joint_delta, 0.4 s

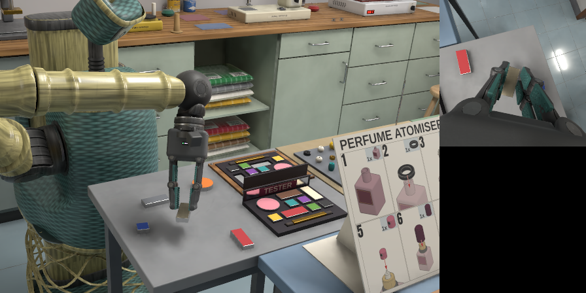R joints 131 27 82 121 103 98 126, 568 -14 78, 39 -27 -88, -60 -80 -2, 25. Torso joints 266. Camera 1392 -482 641, -76 50 -42, 54 84 5

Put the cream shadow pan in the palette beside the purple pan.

R519444558535526471515498
